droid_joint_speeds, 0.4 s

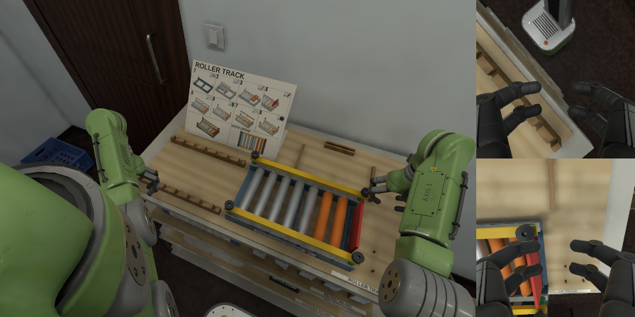R joints 5 5 70 32 133 130 -140, 584 -238 1012, 6 0 -100, -2 -100 0, 38, tips 19 -27 130, 18 27 131, -18 27 131, -18 -27 131. L joints 49 -14 86 26 108 162 17, 313 464 976, -22 -25 -94, -75 67 0, 37, tips 19 26 131, 18 -27 131, -18 -27 131, -18 27 131. Torso joints 802. Base. Head 24 52. Camera 102 32 1642, 56 25 -79, 41 -91 0

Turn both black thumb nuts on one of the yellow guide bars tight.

[-0.20, 0.45, -0.26, -0.35, 0.24, -0.28, -0.72, 0.70, 0.000, 0.000, 0.000, 0.000, 0.000, 0.000, 0.000, 0.000, 0.000, 0.000, 0.000, 0.000, -0.41, -0.14, -0.08, 0.43, 0.35, -0.03, 1.22, 0.71, 0.000, 0.000, 0.000, 0.000, 0.000, 0.000, 0.000, 0.000, 0.000, 0.000, 0.000, 0.000, -0.007, 0.000, 0.000, 0.000, 0.00, 0.00]
